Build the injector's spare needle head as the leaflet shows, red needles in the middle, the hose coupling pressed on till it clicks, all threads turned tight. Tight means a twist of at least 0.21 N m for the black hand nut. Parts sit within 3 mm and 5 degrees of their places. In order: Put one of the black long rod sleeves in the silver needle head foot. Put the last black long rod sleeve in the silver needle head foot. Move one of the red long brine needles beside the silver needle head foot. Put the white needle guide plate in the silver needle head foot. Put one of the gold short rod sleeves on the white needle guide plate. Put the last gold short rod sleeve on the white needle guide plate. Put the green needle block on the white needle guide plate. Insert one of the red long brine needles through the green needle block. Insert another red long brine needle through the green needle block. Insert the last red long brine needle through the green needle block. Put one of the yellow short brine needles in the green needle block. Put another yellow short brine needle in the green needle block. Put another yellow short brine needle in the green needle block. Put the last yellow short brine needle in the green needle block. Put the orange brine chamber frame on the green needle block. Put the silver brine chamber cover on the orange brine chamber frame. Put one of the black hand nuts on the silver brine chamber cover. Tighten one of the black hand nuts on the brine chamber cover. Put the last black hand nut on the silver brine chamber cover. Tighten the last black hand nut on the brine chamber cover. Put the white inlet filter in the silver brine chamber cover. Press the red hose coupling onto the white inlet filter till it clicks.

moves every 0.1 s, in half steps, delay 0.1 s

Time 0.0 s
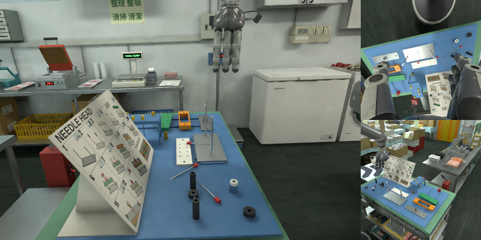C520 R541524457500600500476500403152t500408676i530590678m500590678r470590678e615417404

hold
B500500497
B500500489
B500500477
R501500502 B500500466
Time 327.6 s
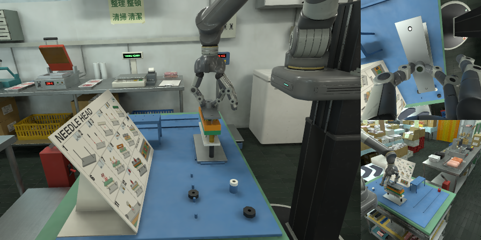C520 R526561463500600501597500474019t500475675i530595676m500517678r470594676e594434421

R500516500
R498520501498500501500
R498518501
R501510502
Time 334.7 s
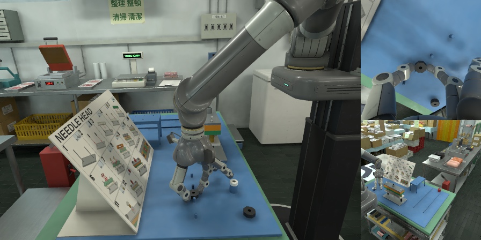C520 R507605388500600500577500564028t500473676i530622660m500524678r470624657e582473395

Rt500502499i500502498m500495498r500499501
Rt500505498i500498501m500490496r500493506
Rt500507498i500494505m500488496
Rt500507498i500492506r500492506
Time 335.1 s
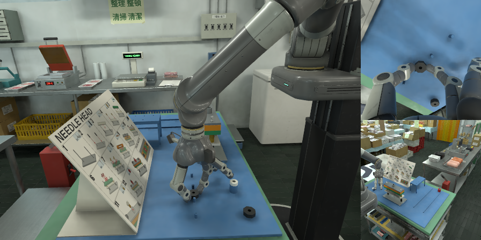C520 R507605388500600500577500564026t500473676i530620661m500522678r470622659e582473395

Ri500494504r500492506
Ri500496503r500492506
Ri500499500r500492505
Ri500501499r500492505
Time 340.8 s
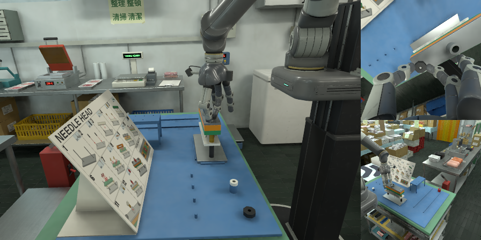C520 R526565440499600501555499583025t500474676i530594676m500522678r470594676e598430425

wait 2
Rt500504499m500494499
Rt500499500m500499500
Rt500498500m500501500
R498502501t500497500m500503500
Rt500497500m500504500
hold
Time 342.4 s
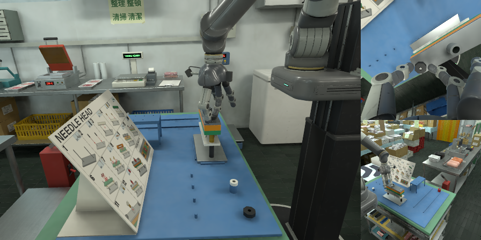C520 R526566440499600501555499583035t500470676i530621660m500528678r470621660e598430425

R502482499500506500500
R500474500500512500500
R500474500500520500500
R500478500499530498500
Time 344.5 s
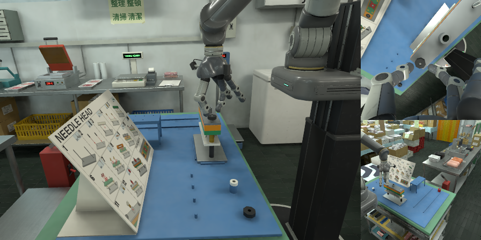C520 R526561440500600500575500566035t500470676i530624657m500528678r470625657e602429425

R500522500500464500500
R501516502500474500500
R501510502500484500500
R500504500498492501500
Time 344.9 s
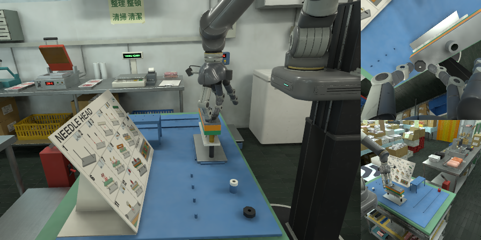C520 R526565440500600500558500582035t500470676i530624657m500528678r470625657e598430426

hold
R500500500500500500500
hold
hold
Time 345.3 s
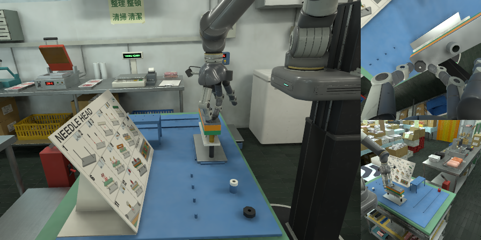C520 R526565440500600500556500583035t500470676i530624657m500528678r470625657e598429426

R498498501t500504500m500495500
R498498501500502500500t500505500m500494500
R498498501500510500500t500505500m500494500
R500498500500520500500t500499500m500494500
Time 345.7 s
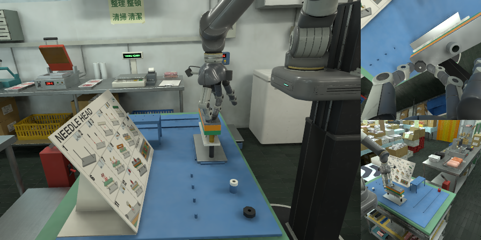C520 R526565440500600500557500582028t500472676i530624657m500524678r470625657e598430426

R501500502500540500500t500501499m500498499
R501500502500558500500t500505498i500498502m500493497r500498502
R502500499500580500500t500509498i500493506m500489496r500493506e511520466
R501500497500596500500t500511497i500493506m500487495
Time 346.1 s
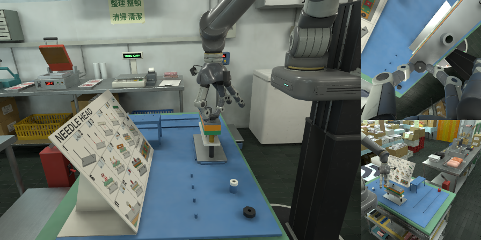C520 R526565440500600500582500557026t500472676i530624658m500522678r470624658e598431424

R502500499500600500500i500492506r500492506
R500500500500598500500i500492506r500492506
R500500500500598500500t500509497i500492506r500492506
R500500500500598500500i500492505r500492505
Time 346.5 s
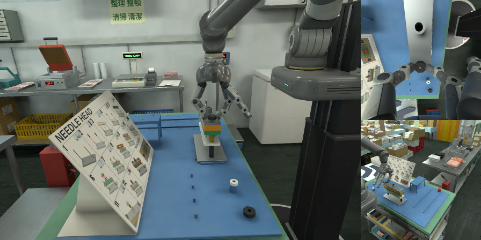C520 R526565440500600500599500484025t500474676i530614666m500522678r470614666e601436416

R500500500500600500500i500492505r500492505e508528468
R500500500499600498500i500492505r500492505e508532466
R499500498500598500500i500492505r500492505
R500500500500598500500i500493504
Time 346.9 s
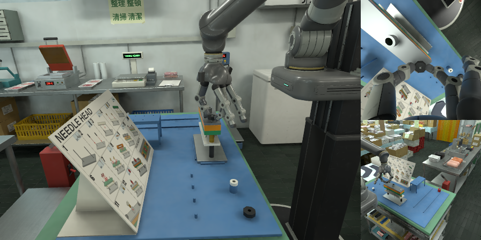C520 R526565440500600500560500420025t500474676i530604672m500522678r470604672e603442409

R500500500500598500500
R500500500499598498500
R500498500499598498500
R498500501500598500500i500498501
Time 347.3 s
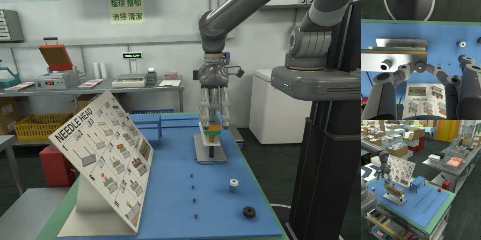C520 R526565440500600500489500401025t500474676i530599675m500522678r470600675e603445406

R498500501500598500500e503518483
R500498500500598500500
R498500501500598500500
R498500501500598500500e501520483
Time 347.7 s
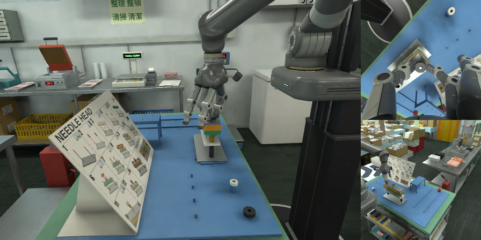C520 R525565440500600500424500435025t500474676i530597676m500522678r470600675e604449403

R501500502500596500500
R500500500500582500500e501514490
R499498503500548500500
hold
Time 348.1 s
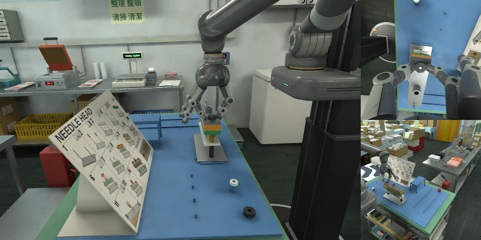C520 R525565440500600500400500494025t500474676i530597676m500522678r470600675e604452400

R500500500
hold
Rt500506498m500492497
Rt500501500m500498500
R499500503t500499500m500501500
Rt500497500m500502500
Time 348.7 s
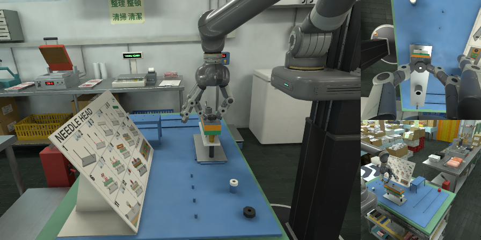C520 R525565440500600500400500496026t500473676i530597676m500522678r470600675e604453400

Rt500497500m500503500
Rt500497500m500503500
Ri500503498m500503500r500503498
Rt500499500i500515491m500503500r500514491
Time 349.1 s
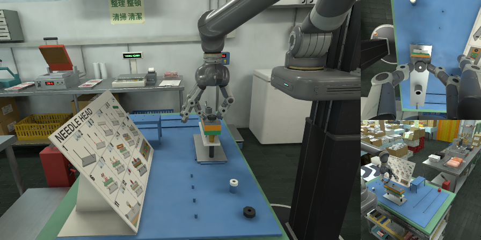C520 R525565440500600500400500496032t500470676i530597676m500525678r470600675e604453400

R500498500500498500500i500520488r500515490
R500498500500488500500i500516490r500516489
R500500500500474500500i500513490r500513490
R500500500500456500500i500506495r500509493
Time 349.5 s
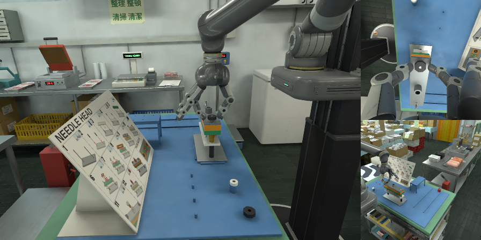C520 R525565440500600500400500492036t500469676i530616664m500528678r470614665e604452400

R500500500499438498500i500505496r500506495
R500500500499420498500i500505496e498496504
R500500500500410500500
R501500497500404500500i500502498
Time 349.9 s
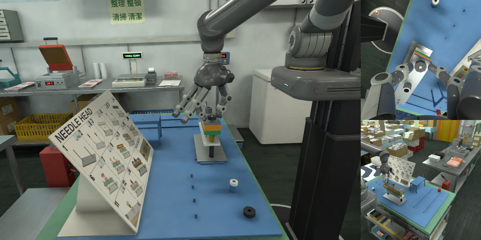C520 R525565440500600500414500449036t500469676i530622659m500528678r470624658e604451401

R502500499500402500500i500502498
R501500502500402500500i500503497e501492504
R502500499500404500500
R502500499500404500500
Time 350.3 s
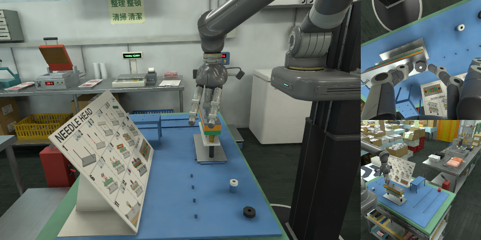C520 R525565440500600500472500404036t500469676i530622659m500528678r470624657e604449403

R500500500500402500500
R501500502500402500500e501490509
R502500499498404501500
R502498499500404500500
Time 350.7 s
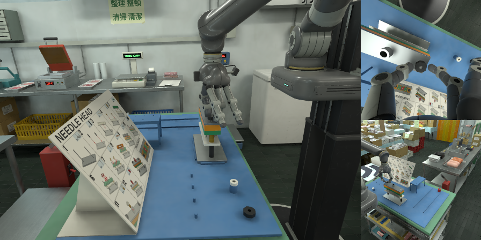C520 R526565440500600500545500410036t500469676i530622659m500528678r470624657e603447405

R501498502500402500500
R499500503500402500500e498486511
R501500502500404500500
R501500502500404500500
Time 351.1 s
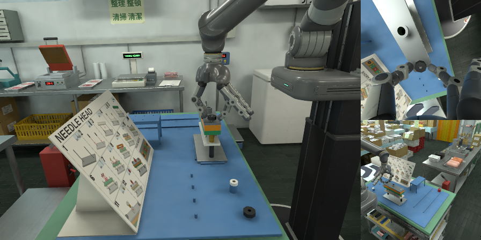C520 R526565440500600500594500465036t500469676i530622659m500528678r470624657e603443408

R501500502498404501500
R501500502498402501500e498484518
R500500500500402500500
R498500501501402502500
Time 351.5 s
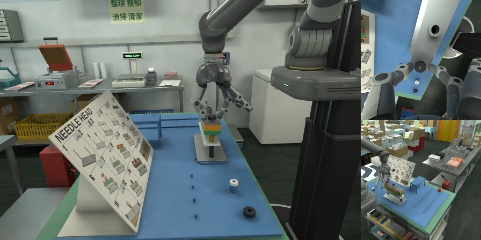C520 R526565440500600500593500538036t500469676i530622659m500528678r470624657e602439412

R498498501500400500500
R499498503500426500500
R500500500500468500500
hold
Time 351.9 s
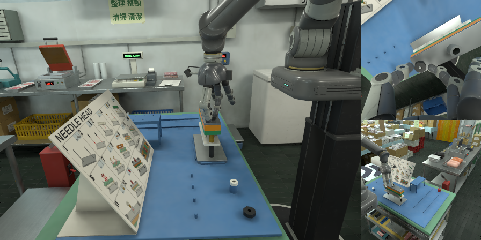C520 R526565441500600500547500588036t500469676i530622659m500528678r470624657e600435417

hold
Rt500501500i500503498m500499500
Rt500505500m500495500
R501498502498502501500
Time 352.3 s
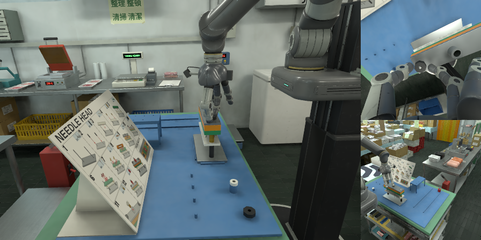C520 R526565440500600500545500589036t500469676i530623659m500528678r470624657e600435417

R501498502498510501500t500505500m500495500
R501500502500522500500t500499500m500495500
R500500500500540500500m500495500
R500500500500558500500t500502499m500499499
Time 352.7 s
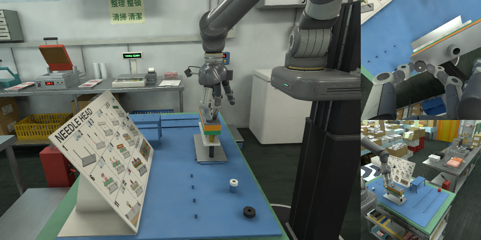C520 R526565441500600500552500585028t500472676i530624657m500523678r470624657e600435417

R502500499500576500500t500506499i500499501m500494498r500499501
R501500497500590500500t500509498i500494505m500490496r500495504e510524469
R499500498500596500500t500511497i500493506m500486495r500493506
R499500498500598500500i500492506r500493506
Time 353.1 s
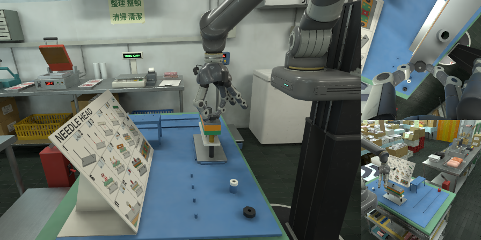C520 R526565440499600500590501544026t500473676i530623658m500522678r470623659e602439413

R500500500500598500500i500492506m500486495r500492506
R500500500500598500500i500492506r500492506
R499500498500598500500i500492505r500492506
R499500498500596500500i500492505r500492505
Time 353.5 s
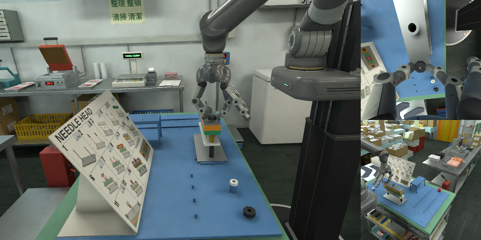C520 R526565440499600500596501471025t500473676i530613666m500522678r470613666e603443408

R498500501500596500500i500492505r500494504
R498500501500596500500i500492505r500497502e501518483
R497500499500598500500i500492504r500497502
R498500501499598498500i500493504r500498501
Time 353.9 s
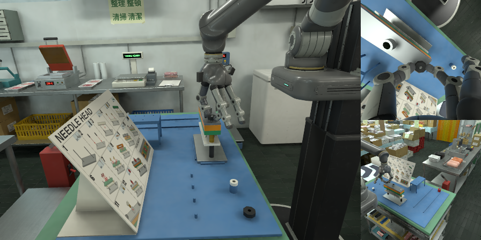C520 R526565440500600501551501414025t500474676i530603672m500522678r470606671e604447405

R498500501499598498500i500494503r500499500
R498500501500596500500e502516489
R498500501500598500500r500498501
R498500501500598500500r500496502
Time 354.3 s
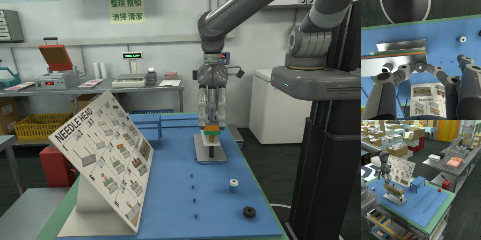C520 R526565440500600500478500402025t500474676i530596676m500522678r470604672e604449402

R498500504500596500500
R499500503500598500500
R499500503500598500500r500497501e499512491
R499500503500598500500
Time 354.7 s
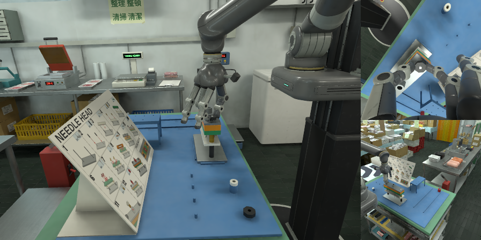C520 R525566440500600500418500443025t500474676i530595676m500522678r470600674e604451401

R499500503500582500500r500496501
R499500503500544500500r500496501
hold
hold
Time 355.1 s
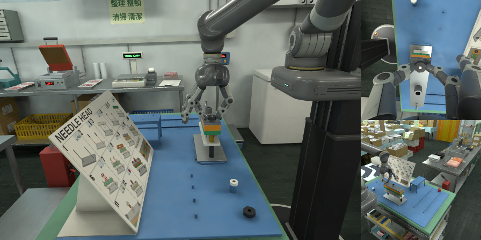C520 R525566440500600500400500497025t500474676i530595676m500522678r470595676e604453400

Rt500508497m500488496
Rt500503499m500495499
Rt500499500m500501500
Rt500498500m500502500
Rt500497500m500503500
Rt500496500m500504500
Rt500497500i500502499m500504500r500502499
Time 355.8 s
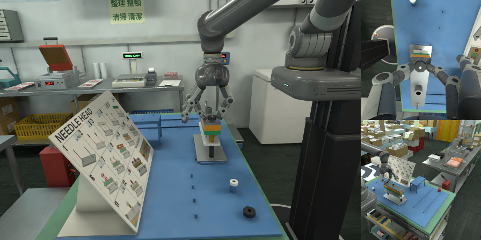C520 R525566440500600500400500497030t500471676i530595676m500524678r470594676e604453400

Rt500499500i500514492r500513493
Ri500517491r500522488
R500500500500492500500i500516490r500519489
R500500500500482500500t500501500i500516489r500513492
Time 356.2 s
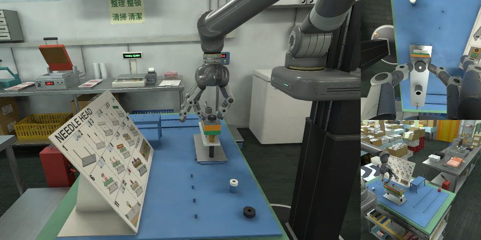C520 R525566440500600500400500497036t500469676i530606670m500528678r470606670e604453400

R500498500500464500500i500512490r500510492
R500498500500446500500i500509493r500508494e500498500
R500500500500426500500i500504496
R502500499500410500500i500503497
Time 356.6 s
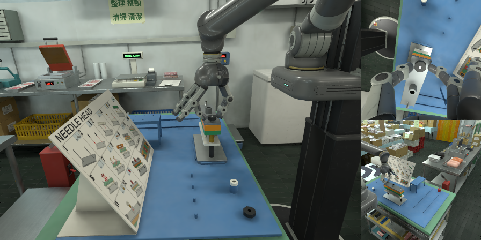C520 R525565440500600500405500470035t500469676i530620661m500528678r470622659e604452400

R502500499500404500500i500505496r500501499
R502500499500402500500i500503497e501496504
R500500500500402500500i500505496
R500500500500404500500i500504496
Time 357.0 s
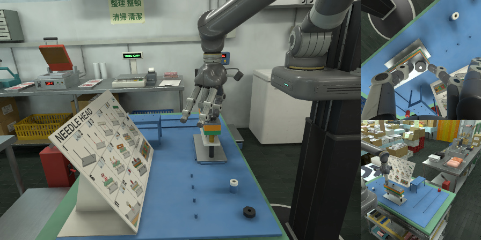C520 R525565440500600500448500415035t500469676i530621660m500528678r470624657e604450402

R502500499500404500500
R502500499500402500500i500501499e502492506
R500500500500402500500
R501500502500404500500
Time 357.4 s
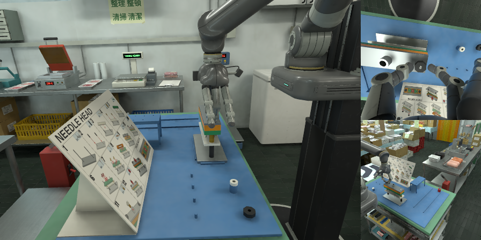C520 R526565440500600500520500402035t500469676i530625657m500528678r470625657e603448403

R501500502500402500500
R503500501501402502500
R503498501501404502500e502488511
R501498502500404500500
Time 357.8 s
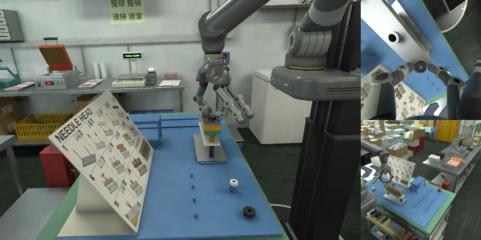C520 R526566440500600501581500442035t500470676i530625657m500528678r470625657e603445406

R498500501500402500500
R498500501500402500500
R501500502500402500500e496484519
R501500502500404500500
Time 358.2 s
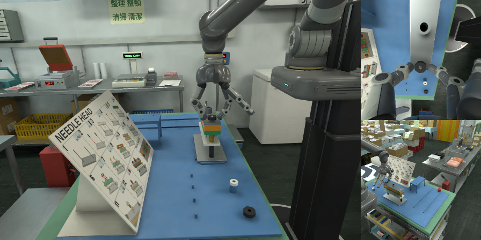C520 R526565440500600501599500513035t500470676i530625657m500528678r470625657e602441410

R501500502500404500500
R499498503498402501500e494480523
R500500500498412501500
R500500500500450500500
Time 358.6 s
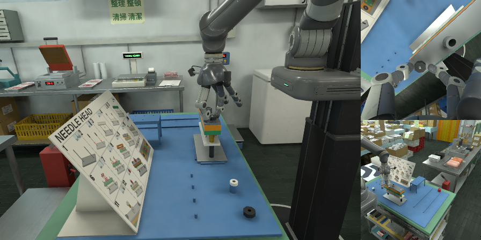C520 R526565441500600500563500577035t500470676i530625657m500528678r470625657e601437415

R500500500500484500500
hold
hold
R501498502502502499500t500506500m500495500
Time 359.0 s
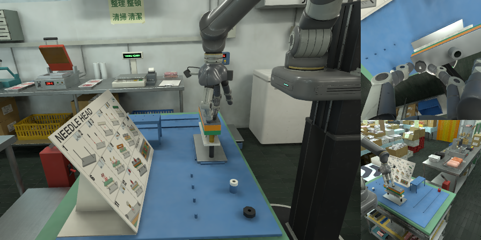C520 R526566440499600499544501590035t500470676i530625657m500528678r470625657e600436417

hold
R500500500502510499500t500501500m500495500
R500500500500522500500m500494500
R501500502500540500500
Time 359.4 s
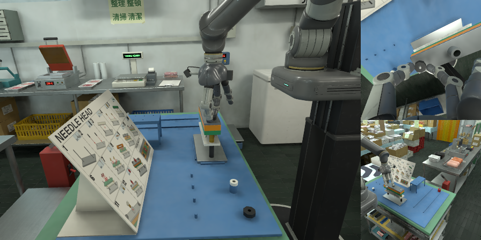C520 R526565441500600500547500588028t500472677i530625657m500523678r470625657e600436416

R500500500500558500500t500503499m500498499
R501500497500578500500t500507498i500497502m500494497r500497503
R501500497500592500500t500511497i500493506m500489496r500493506
R500500500500596500500i500493506m500487495r500493506
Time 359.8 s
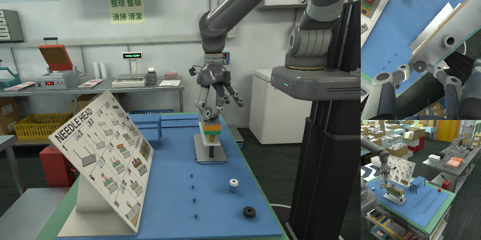C520 R526565440500600500580500560027t500472676i530624658m500522678r470625657e601438413

R500500500500596500500t500510497i500492506m500487495r500492506
R500500500500598500500i500492506r500492506e504520478
R500500500500598500500i500492506r500492506
R499500498500598500500i500492505r500492505
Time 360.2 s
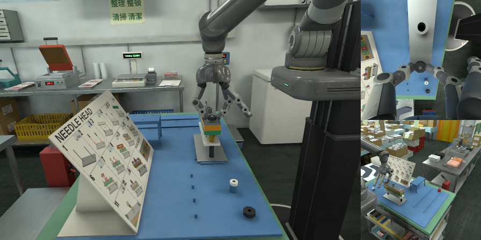C520 R526566440500600500600500490025t500473676i530614665m500521678r470615665e603443408

R500500500500596500500i500492505r500492505
R498500501500596500500i500492505r500492505
R498500501500598500500i500492505r500492505e502518484
R498498501500598500500
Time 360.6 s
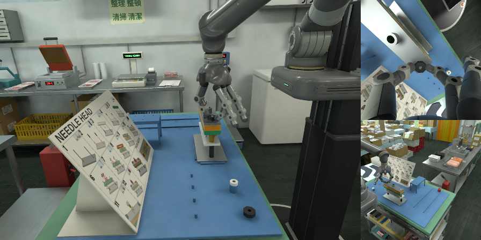C520 R526566440500600500566500425025t500474676i530605672m500522678r470605671e603446405

R498500501500598500500
R498500501500598500500
R498498501500598500500
R498500501500598500500e501514490
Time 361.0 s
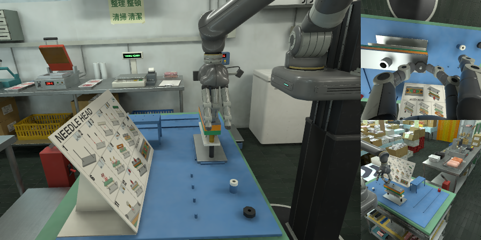C520 R526566440500600500497500400025t500474676i530599675m500522678r470600675e604449403

R498500501500598500500
R498500501500598500500
R499500503498596501500
R499498503500598500500e500510493
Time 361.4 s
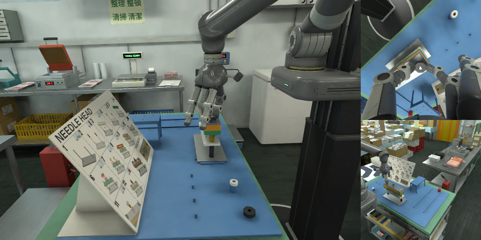C520 R525566440500600500430500429025t500474676i530599675m500522678r470599675e604451401

R499500503500598500500
R499500503500582500500
R499498503500544500500
hold
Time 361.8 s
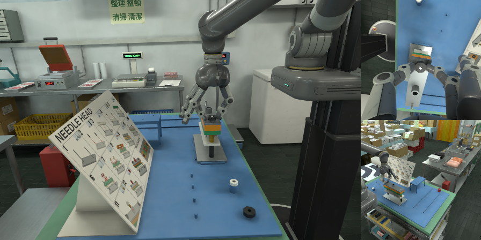C520 R525566440499600500400499491025t500474676i530599675m500522678r470599675e604453400

hold
Rt500507498i500501499m500488496
Rt500503499i500500499m500495498
Rt500499500i500501500m500501500
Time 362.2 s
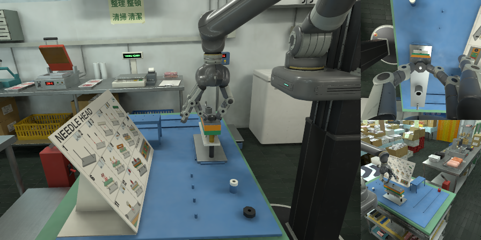C520 R525566440500600500400500497025t500474676i530599675m500522678r470599675e604453400

Rt500498500i500500501m500502500
Rt500497500m500503500
Rt500497500i500498501m500503500
Ri500499500
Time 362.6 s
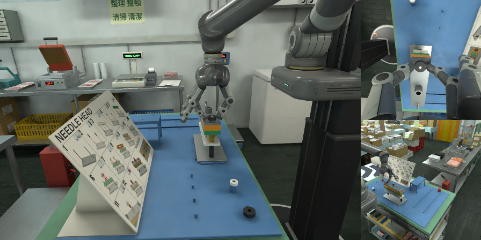C520 R525566440500600500400500497031t500471676i530599675m500525678r470599675e604453400

Rt500499500i500508495m500503500r500510494
Ri500516489r500518489
R500500500500492500500i500515490r500518488
R500500500500482500500i500514490r500512491
